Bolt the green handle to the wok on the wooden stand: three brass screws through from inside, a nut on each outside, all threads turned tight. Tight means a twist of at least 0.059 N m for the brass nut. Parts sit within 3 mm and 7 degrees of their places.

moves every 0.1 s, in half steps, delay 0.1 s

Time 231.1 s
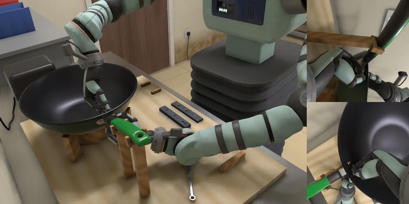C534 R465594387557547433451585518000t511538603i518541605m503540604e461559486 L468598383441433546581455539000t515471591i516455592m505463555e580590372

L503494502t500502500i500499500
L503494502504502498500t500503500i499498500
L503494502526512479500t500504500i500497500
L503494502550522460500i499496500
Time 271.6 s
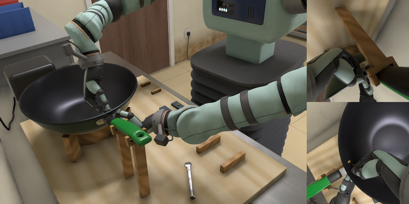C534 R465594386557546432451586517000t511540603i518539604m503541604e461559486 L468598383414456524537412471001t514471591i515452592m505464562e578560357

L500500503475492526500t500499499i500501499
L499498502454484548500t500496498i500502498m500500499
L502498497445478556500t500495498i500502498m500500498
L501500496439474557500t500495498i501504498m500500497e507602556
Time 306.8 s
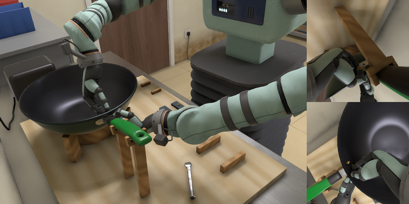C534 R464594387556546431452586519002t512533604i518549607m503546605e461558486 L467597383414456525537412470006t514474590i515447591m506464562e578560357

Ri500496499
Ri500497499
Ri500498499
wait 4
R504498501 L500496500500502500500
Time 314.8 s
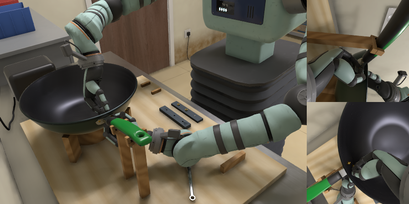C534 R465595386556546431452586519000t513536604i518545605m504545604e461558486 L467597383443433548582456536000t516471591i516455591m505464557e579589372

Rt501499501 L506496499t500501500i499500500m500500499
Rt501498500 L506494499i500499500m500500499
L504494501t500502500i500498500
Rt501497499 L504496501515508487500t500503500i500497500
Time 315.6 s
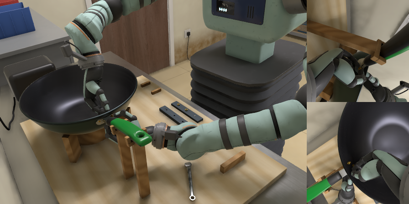C534 R465595386556546431452586519000t513533603i518544604m504545604e461558486 L467597383433436537572431512006t516475591i515450592m505464557e582582366

Rt501503501i500499500m500501500 L503494502555524441500m500500502
Rt500503501 L504494498540516455500m500500502
L502494497516508479500
Rt500503500
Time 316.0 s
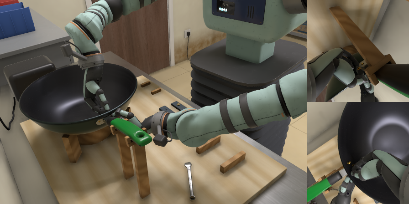C534 R465595386556546431452586519000t514534604i518544604m504546605e461558486 L467597383415454527538412471006t515474590i515448592m505464561e577560357

hold
Ri500500499 L503496502500500500500
Rt499503498
Rt499502498
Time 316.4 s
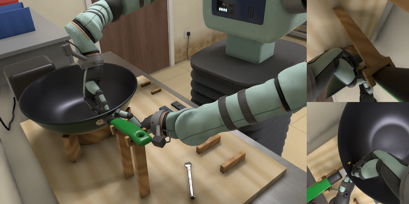C534 R465594386556546431452586518000t514535605i518544605m504546605e461558486 L467597383414456527536412469006t515474590i515447592m505464562e576558357

Rt498499499i500499500m499500500
Rt498499498
Rt498499499m500501500
hold
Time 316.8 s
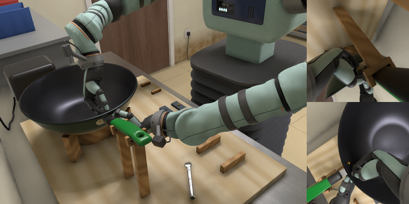C534 R465595386556546431452586519000t513534603i518545604m503546604e461558486 L467597383414456527536412469006t515474590i515447592m505464562e576558357

Rt499501501i500498499m500501500
Rt500503501
Ri499497499 Lt500498500i500503500
Rt500501500i500500501 L502498501t500496500i501505500
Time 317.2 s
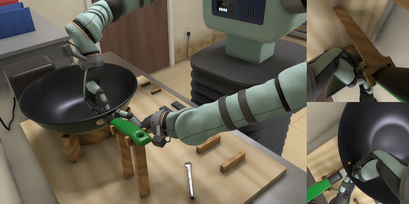C534 R465595386556546431452586519000t512534604i518543604m503547604e461558486 L467597383414456527536412469006t515474590i515447592m505464562e576558357

Lt500496500
Rt501500500 Li501505500
Lt500502500i500505500
Rt501501500i500502500 L502498501i500505500
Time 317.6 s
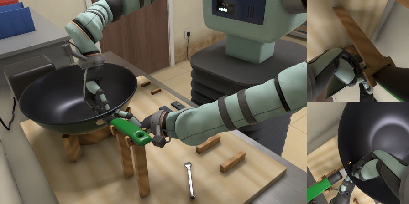C534 R465595386556546431452586519000t512535604i518544605m503547604e461558486 L467597383414456527536412469000t514471591i516452592m505464562e576558357

Ri500504500 L502498501496498505500t500499499i500501499
L500498503477492527500t501495498i501503497m500500499
Rt501502500i500502500 L500498503455484549500t501493497i501505496m500500497
Ri499499499 L501498498443478557500t501493497
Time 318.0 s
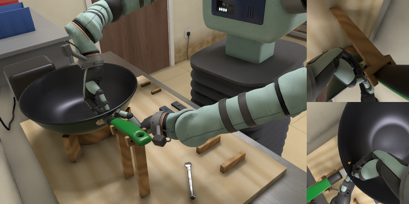C534 R465595386556546431452586519000t513535604i518547605m503547604e461558486 L467597383420448530549415482000t515471590i516455591m505464561e580570360

Ri500497499m500501500 L501500496441474558500t500493497i501506496m500500497
Rt501500499 L502502497441472558500t500493497i501507496m500500497
Rt500499499 L502500497443474552500t499495498i501505497
Rt500499499i500498500 L504500498464482530500t498498499i501503499m500500497
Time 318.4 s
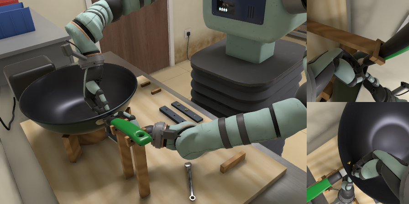C534 R465595386556546431452586518000t513535604i518545604m503548604e461558486 L467597383439434544579445527000t517470590i516455591m505464557e579587370

Li500502499m500499498
Lt498497498m500499500
Rt500502500 Lt499495497i501505498
Rt500503501 L503496500499500502500t499494497
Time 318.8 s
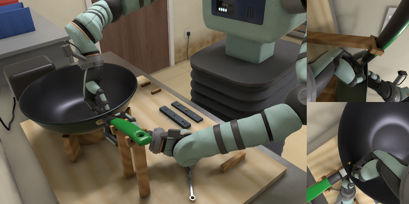C534 R465595386556546431452586519000t513534603i518544604m503548604e461558486 L467597383442434548582455536000t516471591i516454592m506463556e579588372

Ri500499500 Lm500500501
L504496501t499496498i500502499m500500502
L504494501t499500499i500497500m500501504
Rt499502499 L504494501t499503499i499493500m500500504
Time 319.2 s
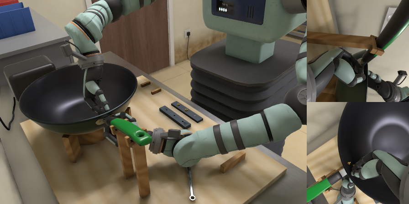C534 R465594386556546431452586518000t513535605i518544605m503548604e461558486 L467597383443434548582456536000t516471591i516454592m506463557e579588372

L504496501506502495500i499493500m500500504
Rt498499499 L504496501529512475500t499503500i499494500m500500502
Rt498497499 L503494502551524456500i499498500m500500502
Rt498497499 L504496501560526448500
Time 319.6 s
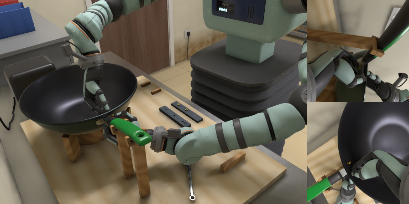C534 R465594386556546431452586518000t513535604i518544605m503548604e461558486 L467597383439434544579446528006t515473590i515447592m506463561e580587369

L505496504560524445500i500501500
Rt499500500 L505494504557524443500
Rt500502501i500501500 L504492501550520445500
Ri499502500 L504494498527512465500t500499500
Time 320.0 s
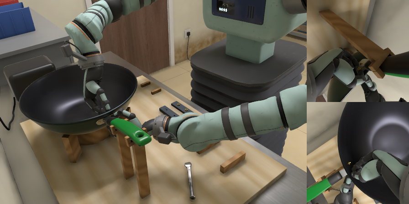C534 R465595386556546431452586519000t512533603i518543604m503548604e461558486 L467597383421447529550415482007t515474590i515447592m506463562e580568359

Rt501502501i499503500 L503496500507504488500
Rt501503501i500500499
Rt501503500i500499500
Rt501504499
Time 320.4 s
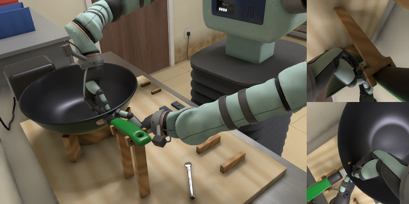C534 R465594386556546431452586519000t512534605i517545604m503548604e461558486 L467597383414456527535412469006t515474590i515447592m506463562e577558357

Rt501501499
Rt500496500
Rt500496499 Lt500497500i500504500
Lt500496500i501505500
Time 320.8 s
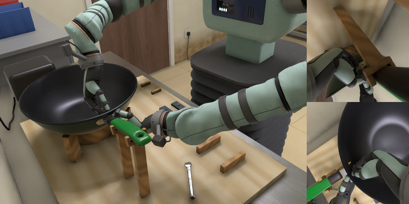C534 R465594386556546431452586519000t512535604i517545605m503548604e461558486 L467597383414456527535412470006t515473590i515447592m506463562e576557357

Rt500498499 L502496501i501505500
Rt500499500i501499500 Lt500497500i500505500
Rt501501500i501498499 Li500505500
Rt501502501 L502498501t500503500i500503500
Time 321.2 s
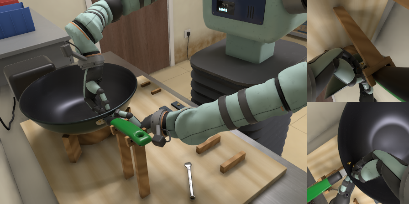C534 R465595386556546431452586519001t512533603i517544605m503548604e461558486 L467597383414456527536412470000t514470590i516453592m506463562e576557357

Lt501499499i501503498m500500499
Rt501502501 Lt501495497i501505496m500500497
Rt501502501i499500500
Rt501503500 Lt501496498i501502498m500500497
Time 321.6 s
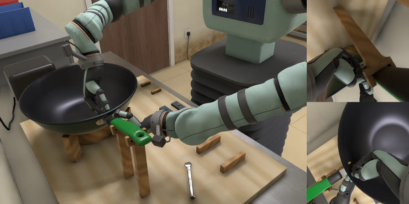C534 R465595386556546431452586519000t513534604i518543604m503548604e461558486 L467597383414456527536412470000t514471590i516454592m506463561e576558357

Rt501503500 Lm500500497
Rt501503499
Rt500502499i500499500 L502498501493498510500t500495498i500505498m500500497
Rt499497499 L500498500473490532500
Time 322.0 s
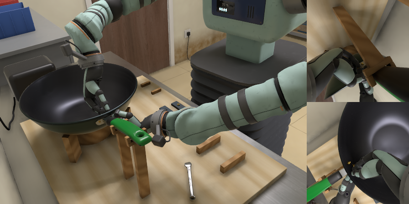C534 R465594386556546431452586518000t513535605i517544604m503548604e461558486 L467597383414456527536412470000t515470590i516454591m506463558e576558357

L500498500453482552500m500500497
Rt499497499 L501500498443476557500t500494498i501506497
Rt500499499 L501500498441474558500t501493497m500500498
Rt500501500 L501500498439474557500t501492497i502508496m500499498
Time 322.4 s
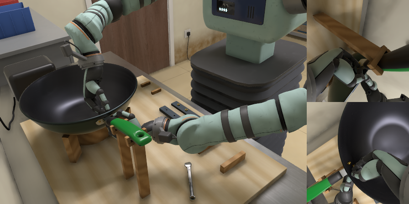C534 R465595386556546431452586519000t512533604i517544604m503548604e461558486 L467597383428440535565424501000t515470590i515454592m506463555e581577362

Rt501502501 L500498500446476547500t501491496i502508495
Ri501500500 L502498501469484527500i502509494
hold
Rt500503501 Lt500491495
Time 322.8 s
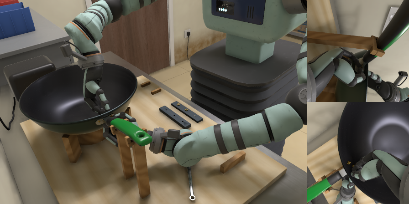C534 R465595386556546431452586519000t513533604i518543604m503548604e461558486 L467598383442434548582455536000t516470590i518453593m506462553e579588372

Rt500505500
Rt500507499i499500500
Rt499505498 Lt500494497i497507495
Rt497498499 Lt500499499i499501499
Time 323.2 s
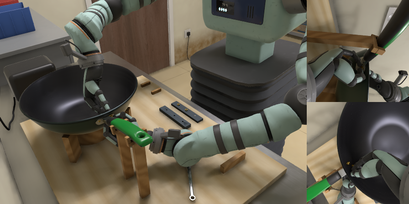C534 R465594386556546431452586518000t513534606i518544605m503548604e461558486 L467598384443434548582455536000t516470590i520454592m506462553e579588372

Rt497498499 L504490498t500501500i501499500
Rt497498498 Lt501502500i502498500
Rt497499498 L504492498508504493500t501503500i502497500
Rt498503497 L504492498532514474500t500503500
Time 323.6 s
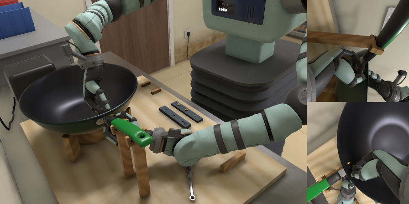C534 R465595386556546431452586518002t511531604i517544605m503548604e461558486 L467597384442434547582455536001t515471590i520454591m506462553e579588371

Rt500507498 L506494499553522457500t500504500i500493501m500501504
L506494499559526447500i498493501
Rt501505500 L503494502561526441500t500501500i498494501
Rt501504500i501499499 L505496504559524439500t500499500i497498500m500500504
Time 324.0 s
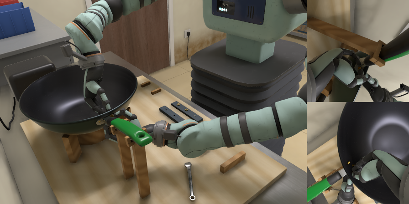C534 R465595386556546431452586519000t511535603i517544605m503548604e461558486 L467596383428439534564423500008t515475590i520447592m506463556e581573361

L504496501550520445500i498501500
L504496498526510467500t499499501i497502500m500500504
L504496498507504488500
Lm500500502
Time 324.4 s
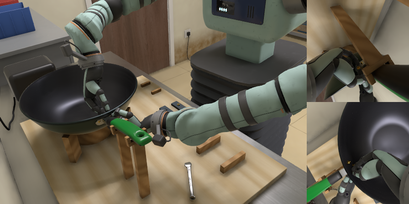C534 R465595386556546431452586519000t511537603i518543604m503548604e461558486 L467597383415455527537412470007t515474590i517447592m506463559e577558357

Ri499500501
Li499500500m500500501
Ri499500500
L502498501t500497500i500504500
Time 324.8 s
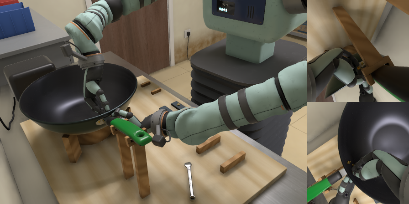C534 R465595386556546431452586519000t511538603i518543605m503548604e461558486 L467597383414456527536412469006t514474591i515447592m506463562e576557357

Ri500501500 L502500501t500496500i500505500
L500500503i500506500
Lt501496500i501506500
Ri500499500 L502498501t501502499i501506499
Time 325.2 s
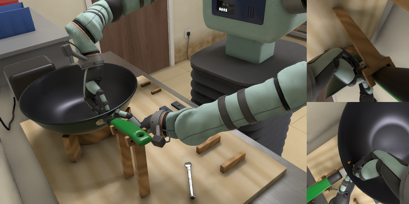C534 R465595386556546431452586519000t511538603i517544604m503548604e461558486 L467597383414456527536412469001t514471591i515452592m506463562e576557357

Lt501499498i501502498
Ri501498499 L502498501494496508500t501496497i501504497m500500498
L500498503473490532500m500500497
L502498501451482554500i500503498
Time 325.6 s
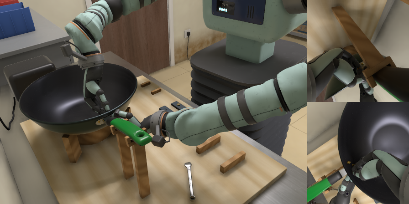C534 R465595386556546431452586519000t511538603i518543604m503548604e461558486 L467597383415455527538412472000t515472590i516454592m506463561e577559357

Ri499500500 L501500498442476559500t500495498m500500497e523620545
Ri499501500 L501500496441474558500t500495498i500504497m500500497
L500500497440474555500t500494498i501506497
L501500498446474547500t500493497i501507496m500500497
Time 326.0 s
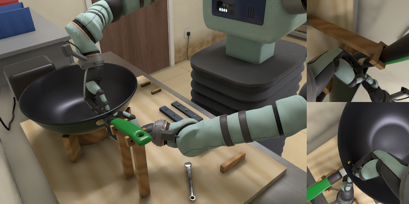C534 R465595386556546431452586519000t511538603i518543604m503548604e461559486 L467597383433436539572432513000t515471590i516454591m506463558e581582365

Ri500500501 L503500500469484527500t500492496
Li502508495m500500498
Ri500499500 Lm500500498
Ri500499499 Lm500499498
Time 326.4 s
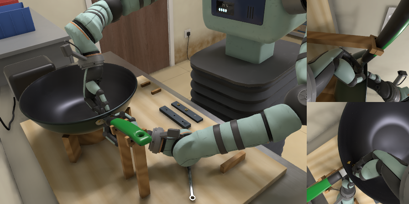C534 R465595386556546431452586519000t511538603i518544605m503548604e461559486 L467597383443434548582455536000t516471590i517454592m506463555e579589372

Ri500500499
Lt500493496i498507495
L505492496t500497498i498503497m500501503
Lt500501499i498496499m499500506
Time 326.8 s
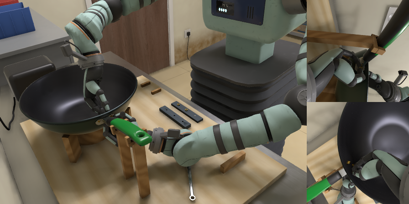C534 R465595386556546431452586519000t511538603i518544604m503548604e461558486 L467597383443433548582455536000t515470590i516454591m506462553e579589372

Ri500499500 Lt500503500i499493500m499501508
L504496501512506491500t500504501i499493500m500501506
L504496501536516470500m500500502
L503494502554524453500m500500502
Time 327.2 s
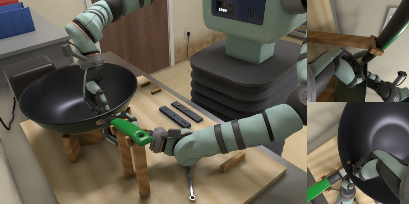C534 R465595386556546431452586519000t511538603i518545605m503548604e461559486 L467597383442433546581452533004t515472590i515448591m505464560e580588371

L505496504560526445500i500500501
L505494504559524442500i500501500
L505494504556524440500i500501500
L504494498543518450500
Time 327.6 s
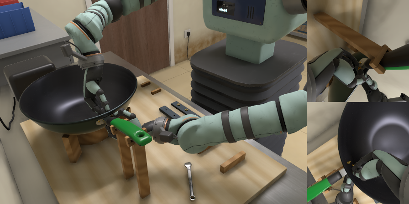C534 R465595386556546431452586519000t511538603i518545605m503548604e461559486 L467597383424443531557418491007t515474590i515447592m505464562e581573360

L502494497521508476500
L503496500505502494500
L502496501
hold
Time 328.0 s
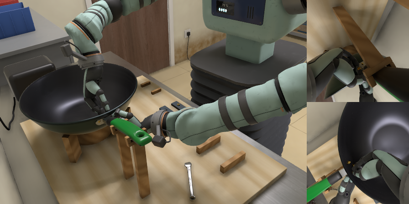C534 R465595386556546431452586519000t511538603i518545605m503548604e461559486 L467597383414456527536412469007t515474590i515447592m505464562e576558357

hold
hold
R505498496 Lt500499500
hold
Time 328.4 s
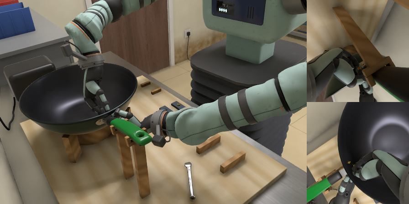C534 R465595386556546431452586519000t511538603i518545605m503548604e461559486 L467597383414456527536412470006t515474590i515447592m505464562e576558357

Rt501500500
hold
Ri499498500
hold
Ri499497499 Lt500496500i500505500
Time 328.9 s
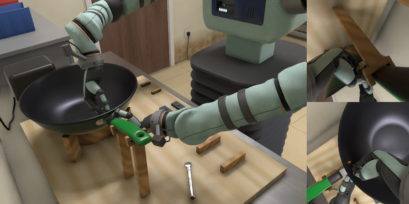C534 R465594386556546431452586519000t510538602i517544605m503548604e461558485 L467597383414456527536412470006t515473590i515447592m505464562e576558357

hold
Ri501499499 L502500501i500505500
Ri501500499 Lt500497500i500505500
Lt501502500i501505500
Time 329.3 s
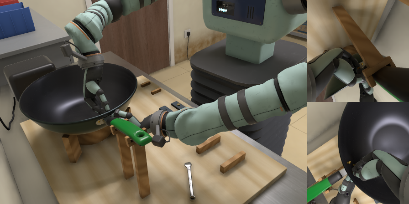C534 R465594386556546431452586519000t510538602i517543604m503548604e461558485 L467597383414456527536412470001t514471591i515452592m505464562e576558357

Ri500501500 Li501505500
R504500498 L502496501487496513500t501498498i501502498
L499496502465488539500t501493497i501504497m500500498
Ri500499500 L500498500449480557500t501491496i501506495m500500497
